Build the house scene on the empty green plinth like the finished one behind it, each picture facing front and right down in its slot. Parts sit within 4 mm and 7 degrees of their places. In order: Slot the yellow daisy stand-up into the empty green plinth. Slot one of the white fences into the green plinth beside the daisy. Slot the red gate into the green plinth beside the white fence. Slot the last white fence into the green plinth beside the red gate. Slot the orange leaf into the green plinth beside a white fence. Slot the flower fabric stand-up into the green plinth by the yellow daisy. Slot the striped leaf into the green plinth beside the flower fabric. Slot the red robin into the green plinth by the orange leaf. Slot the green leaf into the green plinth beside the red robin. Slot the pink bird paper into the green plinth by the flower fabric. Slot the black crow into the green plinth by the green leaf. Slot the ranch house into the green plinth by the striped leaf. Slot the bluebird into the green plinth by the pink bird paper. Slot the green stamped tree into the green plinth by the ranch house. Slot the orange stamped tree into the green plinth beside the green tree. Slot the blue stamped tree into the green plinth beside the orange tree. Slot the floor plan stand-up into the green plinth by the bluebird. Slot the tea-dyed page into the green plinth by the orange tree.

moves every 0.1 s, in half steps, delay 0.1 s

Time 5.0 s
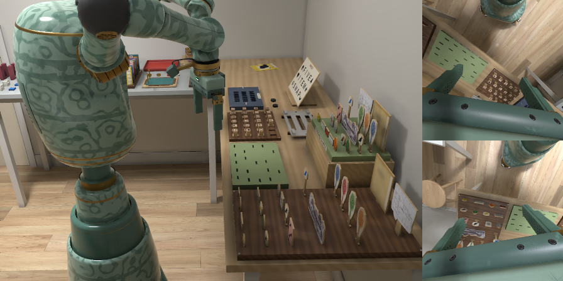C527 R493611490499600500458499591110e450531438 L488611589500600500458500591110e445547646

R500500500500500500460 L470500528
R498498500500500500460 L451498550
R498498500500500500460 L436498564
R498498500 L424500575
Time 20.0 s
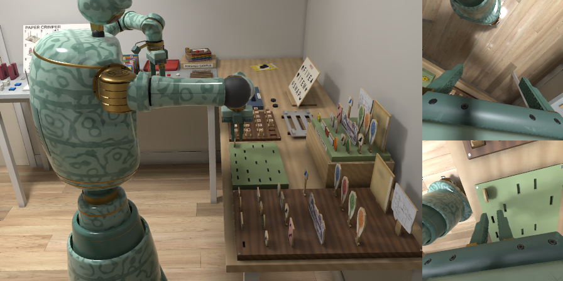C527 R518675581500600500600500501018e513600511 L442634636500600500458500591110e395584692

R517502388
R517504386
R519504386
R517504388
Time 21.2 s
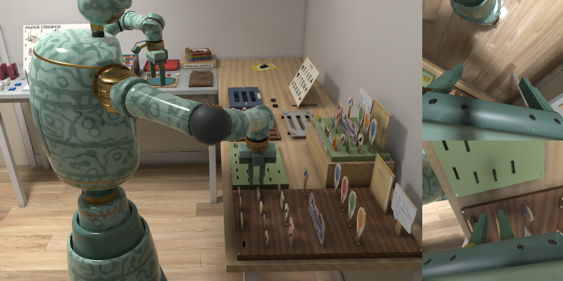C527 R530679513500600500600500501021e495597455 L442634636500600500458500591110e395584692

R503526481
R500510494
hold
hold
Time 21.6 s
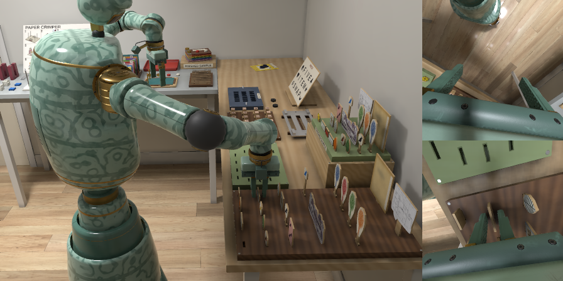C527 R531685507500600500600500501021e493599453 L442634636500600500458500591110e395584692

hold
hold
R500498500500500500479
hold
hold
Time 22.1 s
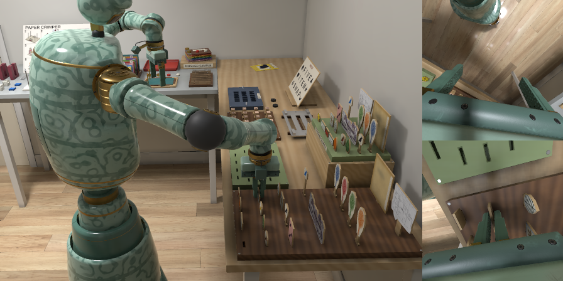C527 R531685508500600500600500501003e493599453 L442634636500600500458500591110e395584692

hold
R498484500
R498460500e494480491
R499432502
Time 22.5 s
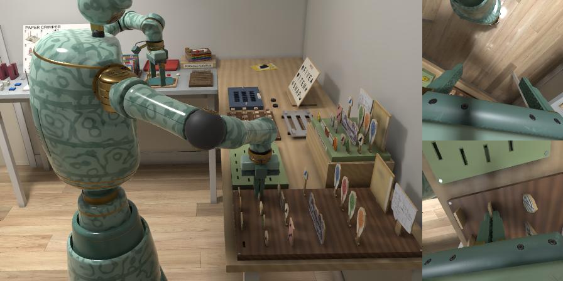C527 R530682508500600500600500501003e493599453 L442634636500600500458500591110e395584692

R498412509
R493420531
R485452564
R482484591
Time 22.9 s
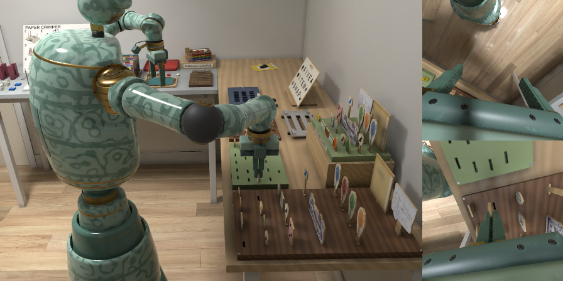C527 R529666514500600500600500500003e493593453 L442634636500600500458500591110e395584692

R480506600
R478514602
R478516600
R476518601
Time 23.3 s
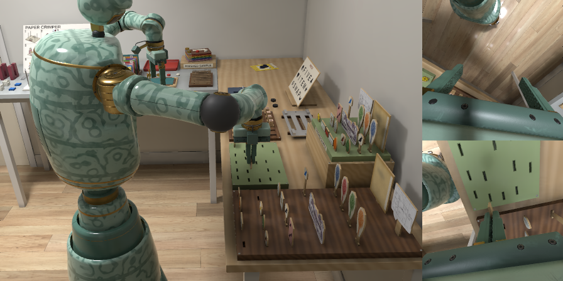C527 R525668535500600499600500501003e504594469 L442634636500600500458500591110e396584692

R478518600e538508585
R478518602
R478516600
R479516596
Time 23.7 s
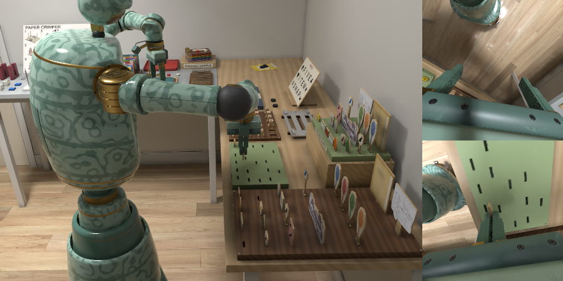C527 R520672556500600499600501500003e511596487 L442634636500600500458500591110e396584692

R479518596
R480520585
R487520563
R492514535
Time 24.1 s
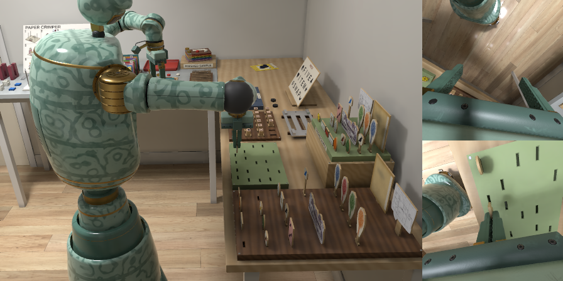C527 R516677573500600499600500501003e513600504 L442634636500600500458500591110e396584692

R497506513
R499502502
hold
hold
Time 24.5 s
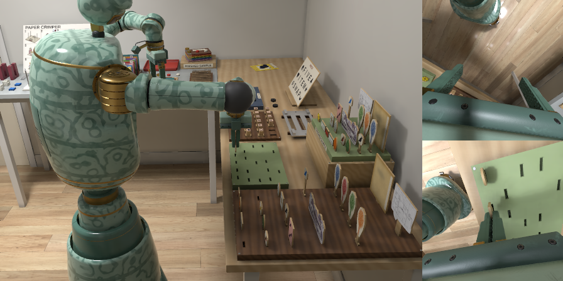C527 R516678575500600500600500501003e513601506 L442634636500600500458500591110e396584692

R500514498
R500528498
R500528498
R500520498
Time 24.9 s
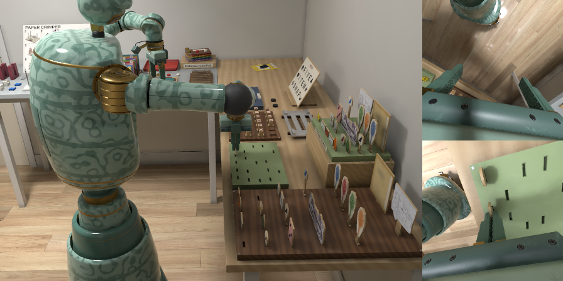C527 R516682575500600500600500501003e513604506 L442634636500600500458500591110e395584692

R500518500
R500518500
hold
hold
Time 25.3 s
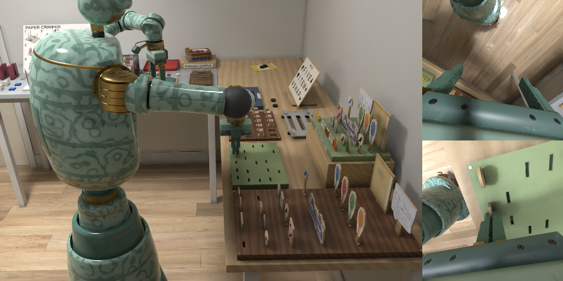C527 R516685575500600500600500501003e512605507 L442634636500600500458500591110e395584692

R500506498
hold
R500506498500500500515
hold
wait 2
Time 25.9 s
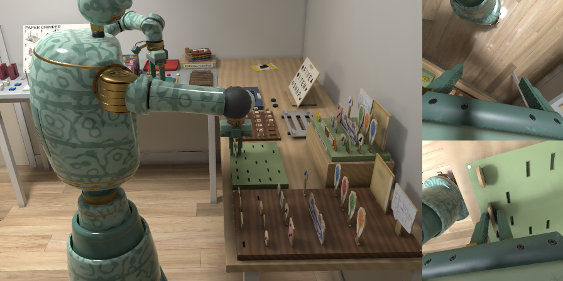C527 R516686575500600500600500501018e512606507 L442635636500600500458500591110e395585692

R497496497
R498486476
R500478451
R499482422
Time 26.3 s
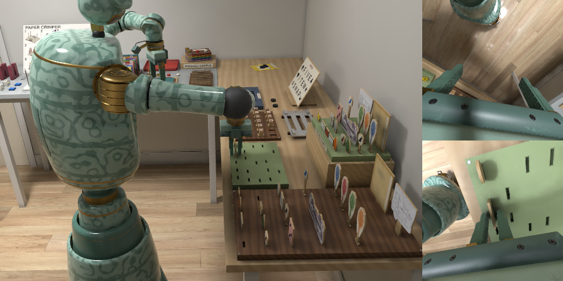C527 R516683570500600500600500501018e513604502 L442634636500600500458500591110e395584692

R498490403
R498494395
R498496393
R497498391
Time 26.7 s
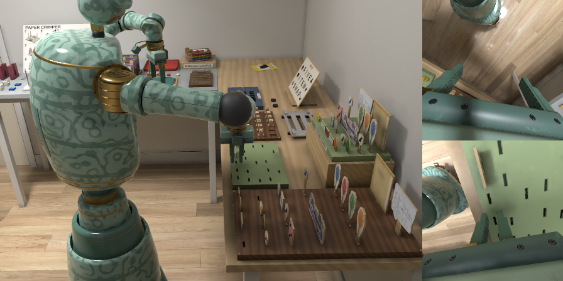C527 R516682552500600500600500500018e511602487 L442634636500600500458500591110e395584692

R498498393
R498498393
R498498395
R498500395
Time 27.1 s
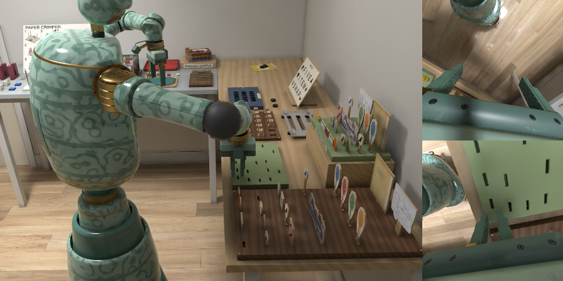C527 R516681527500600500600500501018e500599461 L442634636500600500458500591110e395584692

R498504403
R499512424
R499518449
R499514473
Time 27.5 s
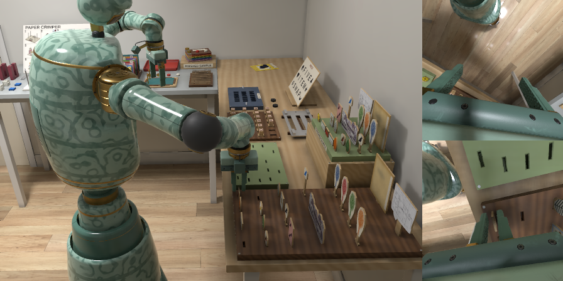C527 R515684511500600500600500501018e490599450 L442634636500600500458500591110e395584692

hold
hold
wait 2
R500500500500500500482
hold
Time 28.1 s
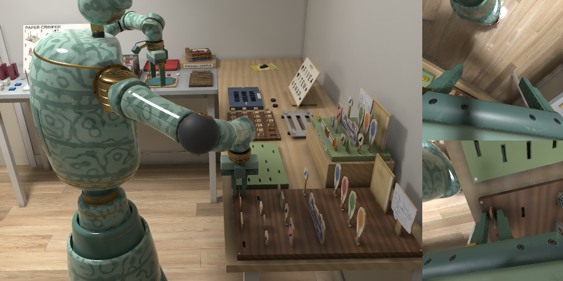C527 R515684510500600500600500501018e489599449 L442634636500600500458500591110e395584692

hold
hold
R500494500
R500470500
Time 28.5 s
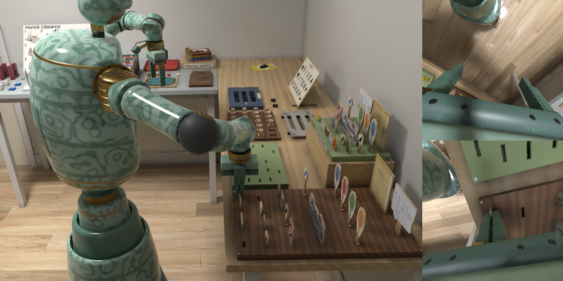C527 R515684510500600500600500501003e489599449 L442634636500600500458500591110e396584692

R499440502
R498414509e492472492
R500408523
R500438558
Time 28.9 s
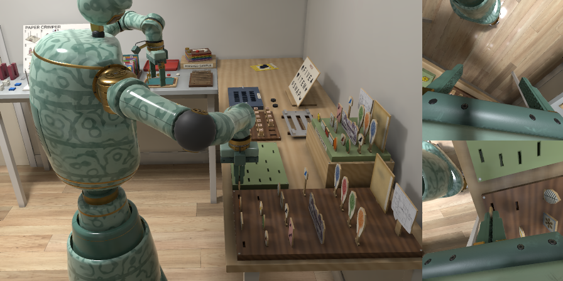C527 R516669512500600500600500501003e488595448 L442634636500600500458500591110e395584692

R500480591
R501512609
R502522613
R501524611
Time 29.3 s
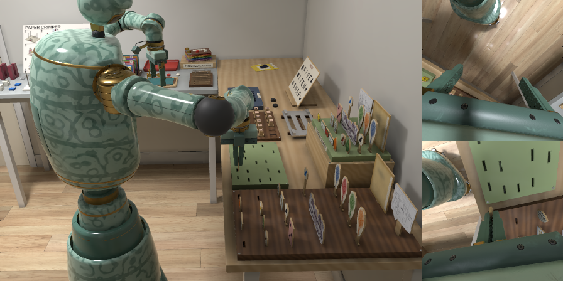C527 R516669533499600499600501501003e502594464 L442634636500600500458500591110e396584692

R501524609
R501526609
R500528605
R500528582
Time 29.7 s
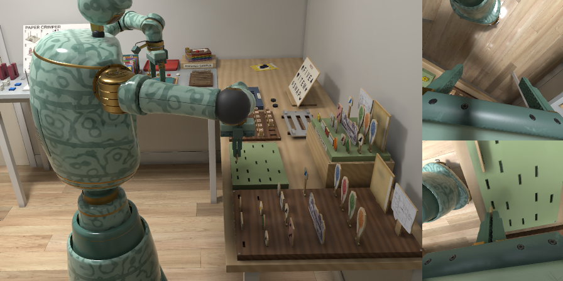C527 R516674555499600499600501501003e511598486 L442634636500600500458500591110e396584692

R500526558
R501516529
hold
R500500500500500500500
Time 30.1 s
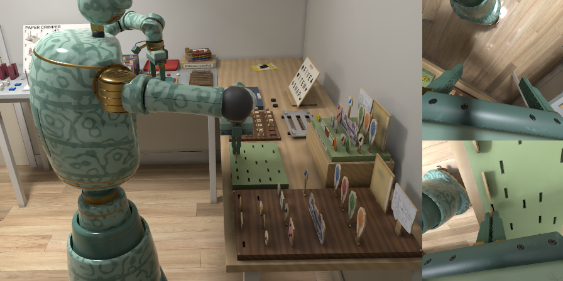C527 R516678563500600500600500501003e512601493 L442634636500600500458500591110e396584692

hold
R498502500
R500512500
R500524498
R501526498
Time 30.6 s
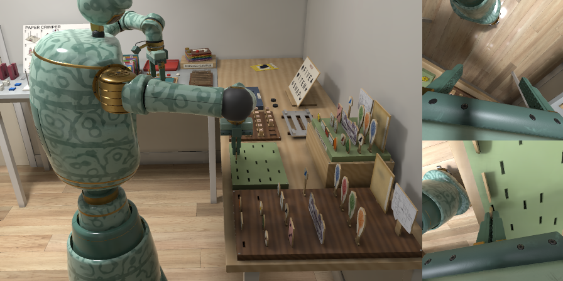C527 R516679563499600499600501501003e512602494 L442634636500600500458500591110e395584692

R500522498
R500518500
R500518500
R500512500
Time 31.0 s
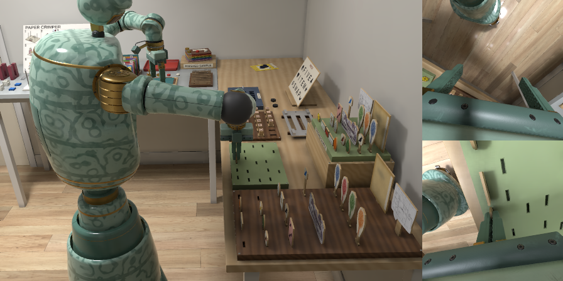C527 R516684562499600499600501501003e512604494 L442634636500600500458500591110e395584692

hold
hold
hold
R500504498500500500515
hold
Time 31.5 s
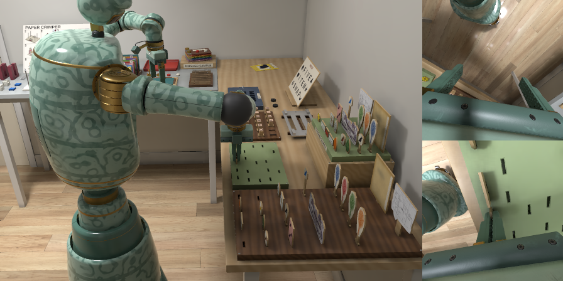C527 R516685563500600500600500501003e512605494 L442634636500600500458500591110e395584692

hold
R498498500
R499492488
R499482465
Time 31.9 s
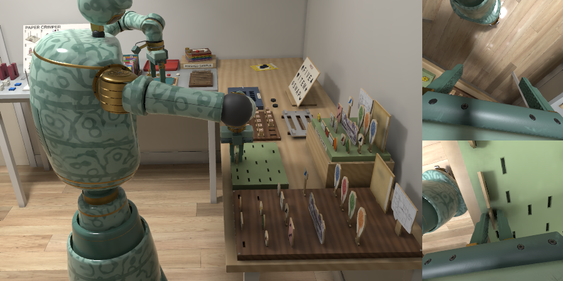C527 R516685562500600500600500501018e512605494 L442634636500600500458500591110e395584692

R498480436
R498486412
R499492399
R498496395
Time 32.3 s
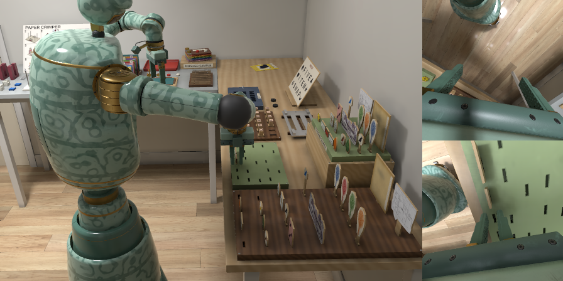C527 R516682548500600500600500501018e508602477 L442634636500600500458500591110e395584692

R498498395
R498498395
R498498395
R498498395
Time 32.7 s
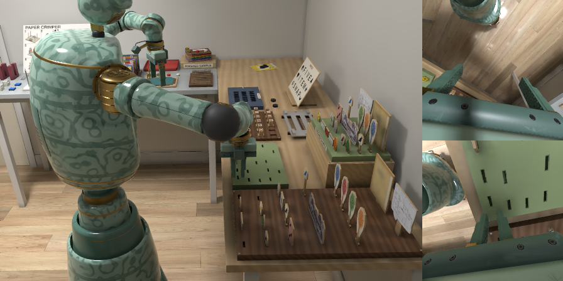C527 R516682526500600500600500501018e497600458 L442634636500600500458500591110e395584692

R498498395
R498498395
R498500393
R498498395
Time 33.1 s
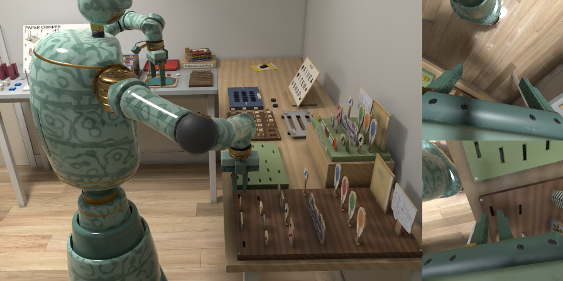C527 R516681505500600500600500501018e482599443 L442634636500600500458500591110e395584692

R498500395
R499502397
R498510412
R499518438498500499500
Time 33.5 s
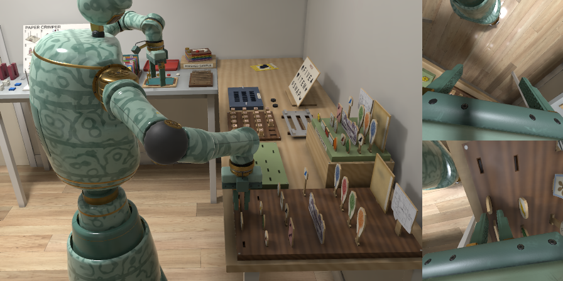C527 R516682483499600501600501501018e468598435 L442634636500600500458500591110e395584692

R499518463
hold
hold
R500498500
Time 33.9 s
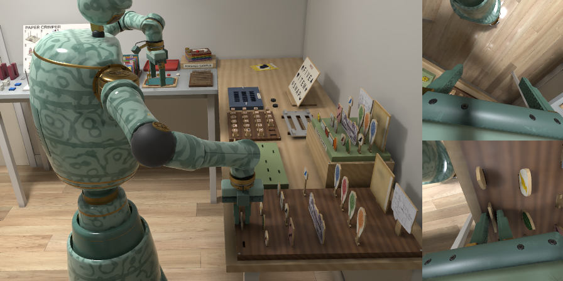C527 R516684477500600500600500501018e466598434 L442634636500600500458500591110e395584692

hold
R500500500500500500482
hold
hold
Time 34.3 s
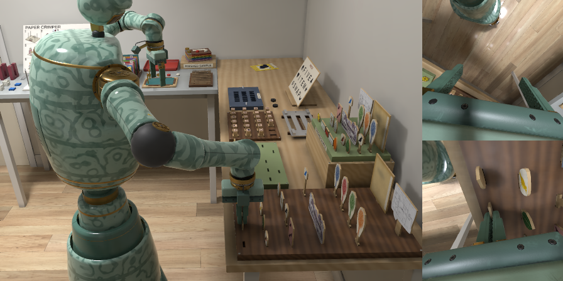C527 R516684476500600500600500501003e466598434 L442634636500600500458500591110e395584692

hold
R500484500
R500456500
R499426504e475502490 Le500500498
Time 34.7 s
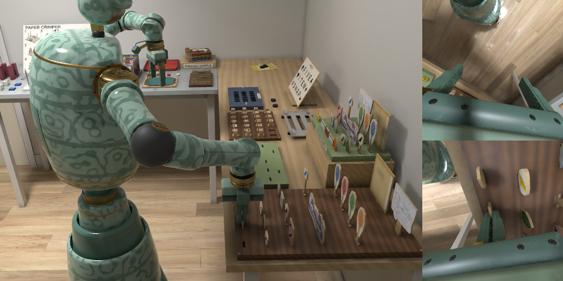C527 R516682477500600500600500501003e466598433 L442634636500600500458500591110e395584692

R499406513e480502493
R500408533e502500501
R500430566
R501464593
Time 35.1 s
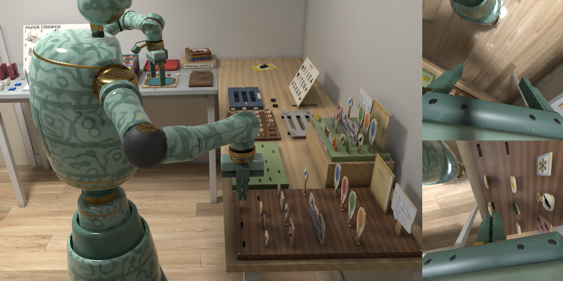C527 R516663484500600500600500501003e465597433 L441634636500600500458500591110e395584692

R502496605
R501516609
R501524609
R501526611
